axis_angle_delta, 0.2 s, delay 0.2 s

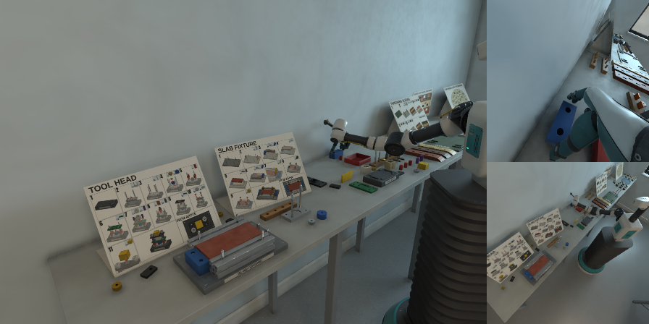R 453 -698 45, 24 -20 -95, -65 -76 0, 96, tips 15 -12 123, 24 106 124, 6 106 125, -10 40 66, -21 39 60. Base. Camera 740 1180 664, 15 -93 -35, -99 -14 -4

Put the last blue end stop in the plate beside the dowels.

position: 0.1 0.0 -1.6; rotation: -0.67 -0.70 -0.26 3.2; thumb: 0.0 0.0 0.0; index: 0.0 0.0 0.0; middle: 0.0 0.0 0.0; ring: 0.0 0.0 0.0; little: 0.0 0.0 0.0
base: 0.0 0.0 0.0
